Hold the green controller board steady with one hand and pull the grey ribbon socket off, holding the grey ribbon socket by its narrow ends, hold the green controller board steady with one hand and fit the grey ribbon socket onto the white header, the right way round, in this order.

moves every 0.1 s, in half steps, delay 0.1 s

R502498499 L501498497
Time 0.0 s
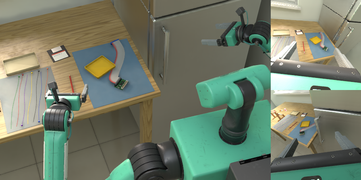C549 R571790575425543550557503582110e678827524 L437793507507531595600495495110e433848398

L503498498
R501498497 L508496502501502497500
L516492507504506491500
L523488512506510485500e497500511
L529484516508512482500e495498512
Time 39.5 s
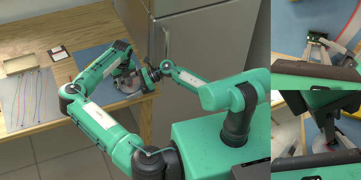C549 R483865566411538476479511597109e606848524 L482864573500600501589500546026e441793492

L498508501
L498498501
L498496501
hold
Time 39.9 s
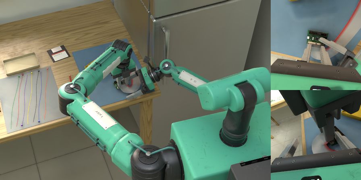C549 R483865566411538476479511597107e607849524 L482863574500600500589500546026e441793492

hold
hold
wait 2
L500502500500500500529
hold
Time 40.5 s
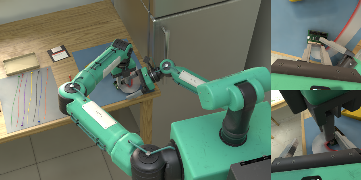C549 R483865566411538476479511597108e607849524 L482863573499600500589501546026e441793492

hold
L498502501
hold
L497506499e501496502
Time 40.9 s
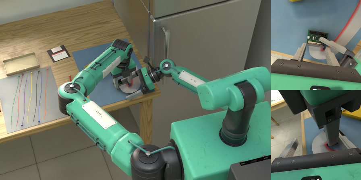C549 R483865566411538476479511597108e607849524 L482863573499600500589501546055e440793492

L497510499
L498514501
L500514500
hold
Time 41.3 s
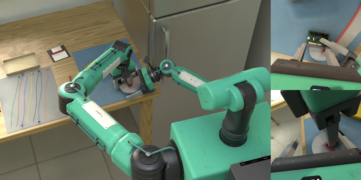C549 R483865566411538476479511597108e607849524 L482865573499600500589501546055e441792492

hold
hold
L498502501500500500460
L498502501499500498460
L498502501499500498460
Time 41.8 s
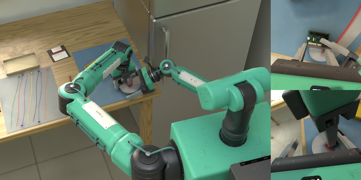C549 R483865566411538476479511597108e607849524 L482865573500600500589500546048e440793492

L498502501500500500490
L498502501500500500490
L498502501500500500490
L498500501
L498498501
L498496501
L498494501
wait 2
R504530495 L498496501
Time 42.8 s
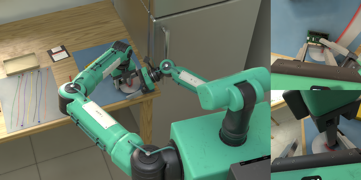C549 R483865566411538476479511597108e607849524 L482865573500600499589500546047e441793492

R504520495 L498498501
R503508498
R505498497
R511492499
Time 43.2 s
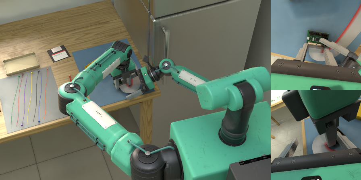C549 R483864566412540475479514597110e607848525 L482865573500600499589500546047e440793492

R522488502 L498500501
R545482502
R566478500 L492502498502496503500
R575474483e570512493 L503500498501492502500
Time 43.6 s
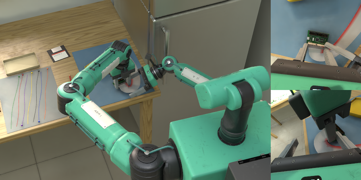C549 R491862567413541474480517596110e614848527 L481865574500600500589500546047e440793491

R576470464 L504500500500486500500
R578470454 L507500501500480500500
R577472453 L506500499500474500500
R570472457 L507500501500468500500
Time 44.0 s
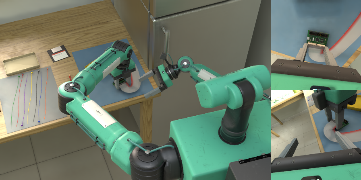C549 R507855559413542475480517597110e632851524 L482865574500600500581500559047e441792492

R562474459 L506500503500464500500
R549478468 L506500503500462500500
R536486478 L505500502500462500500
R518492488 L504500503500464500500
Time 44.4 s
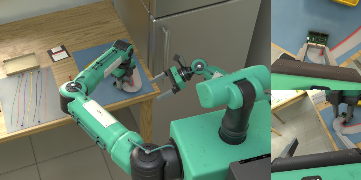C549 R517851553413542475480517596110e642852522 L483865575500600500565500576047e442793493

L504500503500464500500
L505500504500466500500e513498511
L504500503500470500500
L502500503501476502500
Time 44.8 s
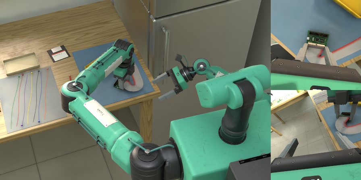C549 R518850552413541474480517596110e644852522 L484865576500600499543500590047e443793493

L501500502501484502500
L502500499500492500500
hold
hold
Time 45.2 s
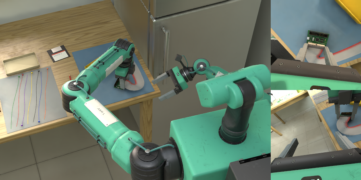C549 R518851552413541474480518596110e644851522 L484865577500600500533500594047e444793494

L501498497500500500540
L501498497500500500540
L500498500500500500540
L500498500500500500520
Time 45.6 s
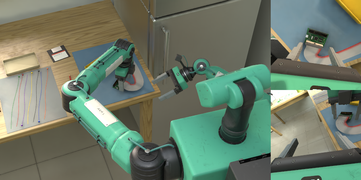C549 R518851552413541474480518596110e644851522 L484866577500600500533501594094e444793494

hold
hold
L501498497
hold
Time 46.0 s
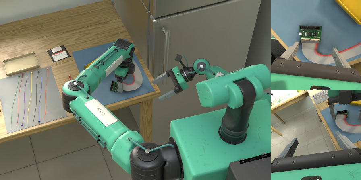C549 R518851552413541474480517596110e644851522 L484866577500600499533501594096e444793494

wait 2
L501496497
L501486497
L501472497
L501456497
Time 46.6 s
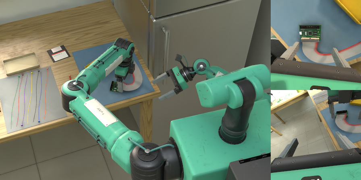C549 R518851552413541474480518596110e644851522 L484863576500600500533500594096e443792494

L498444497503500501500
L491438491512500500500
L484440484520500503500e461470467
L477444479527500503500e450470455
